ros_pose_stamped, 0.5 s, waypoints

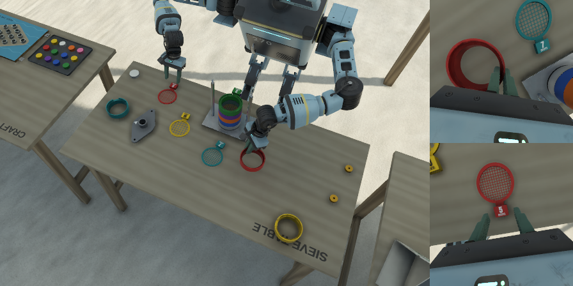R 388 -395 59, 26 -1 -97, 2 -100 1, 53. L 614 91 72, 19 -18 -96, -69 -72 0, 9. Base. Camera 1297 247 1241, -48 -22 -85, -42 91 1
right_pose: {position: {x: 0.3878, y: -0.3952, z: 0.0589}, orientation: {x: 0.991, y: 0.010, z: 0.131, w: 0.006}}
right_gripper: {position: 0.0529}
left_pose: {position: {x: 0.6139, y: 0.0910, z: 0.0723}, orientation: {x: 0.920, y: -0.370, z: 0.125, w: 0.048}}
left_gripper: {position: 0.0091}
base: {forward: 0.0000, left: 0.0000, turn_left: 0.000}

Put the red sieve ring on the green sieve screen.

right_pose: {position: {x: 0.3877, y: -0.3955, z: 0.0586}, orientation: {x: 0.991, y: 0.010, z: 0.131, w: 0.006}}
left_pose: {position: {x: 0.5432, y: -0.0105, z: 0.1889}, orientation: {x: 0.909, y: -0.396, z: 0.120, w: 0.051}}
left_gripper: {position: 0.0000}
